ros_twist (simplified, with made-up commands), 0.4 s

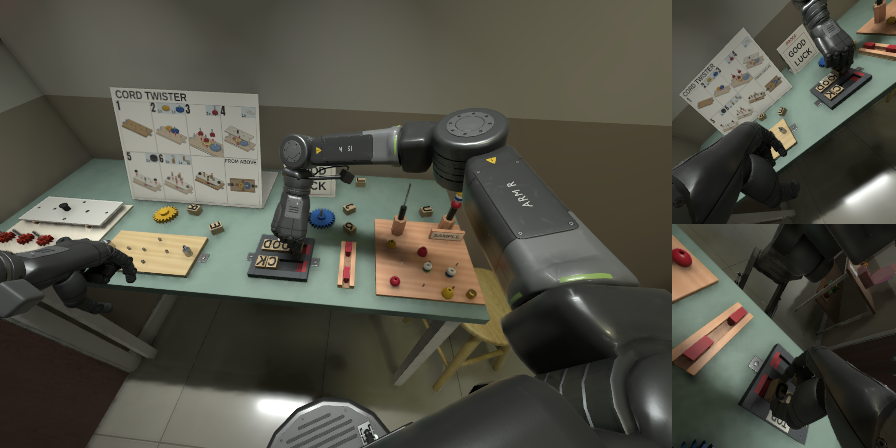R 479 -77 44, 21 7 -98, -89 43 -16, 15, tips 16 26 124, 16 67 125, 7 45 63, -10 43 56, -22 42 51. L 397 240 144, 0 0 -100, -88 48 0, 24, tips 16 -20 124, 16 -73 125, 6 -43 74, -10 -40 66, -21 -39 59. Base. Head -20 45. Camera 84 -27 524, 64 -25 -73, -35 -94 1

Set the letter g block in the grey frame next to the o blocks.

right_twist: {linear: {x: -0.001, y: 0.001, z: -0.011}, angular: {x: 0.14, y: 0.27, z: 0.00}}
right_gripper: {position: 0.000}
right_thumb: {thumb_x: 0.000, thumb_y: 0.000, thumb_z: 0.000}
right_index: {index_x: 0.000, index_y: 0.000, index_z: 0.000}
right_middle: {middle_x: 0.000, middle_y: 0.000, middle_z: 0.000}
right_ring: {ring_x: 0.000, ring_y: 0.000, ring_z: 0.000}
right_little: {little_x: 0.000, little_y: 0.000, little_z: 0.000}
left_twist: {linear: {x: 0.000, y: 0.000, z: 0.000}, angular: {x: 0.00, y: 0.00, z: 0.00}}
left_gripper: {position: 0.024}
left_thumb: {thumb_x: 0.000, thumb_y: 0.000, thumb_z: 0.000}
left_index: {index_x: 0.000, index_y: 0.000, index_z: 0.000}
left_middle: {middle_x: 0.000, middle_y: 0.000, middle_z: 0.000}
left_ring: {ring_x: 0.000, ring_y: 0.000, ring_z: 0.000}
left_little: {little_x: 0.000, little_y: 0.000, little_z: 0.000}
cmd_vel: {linear: {x: 0.000, y: 0.000}, angular: {z: 0.000}}
head: {pan: 0.00, tilt: 0.00}
